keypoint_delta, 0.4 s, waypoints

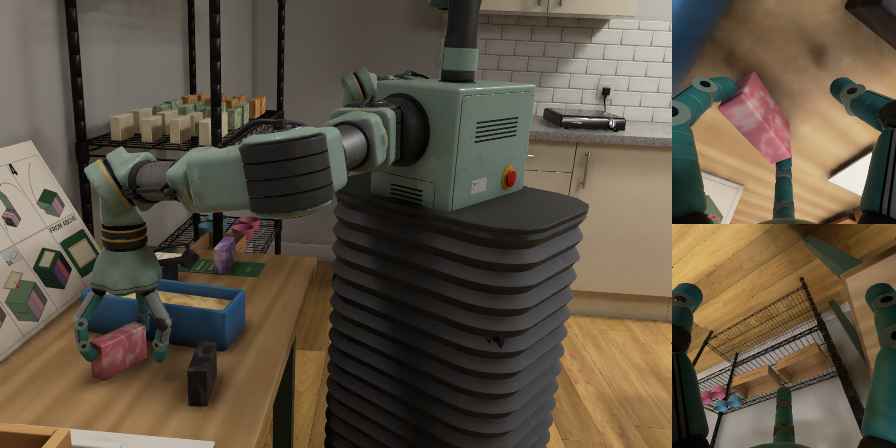R 32 337 1404, -10 99 1, -90 -9 -43, 142, tips 0 -82 147, 71 41 147, -71 41 147. L -277 430 789, 1 100 0, 88 -1 -48, 92, tips 0 53 147, 47 -27 147, -48 -28 147. Base. Camera 1258, 1 29 96, 100 -4 0

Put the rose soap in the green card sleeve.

R500500500t500500500i500500500m500500500 L500487501487499507514499492t500500500i495501500m507503500 B500500500
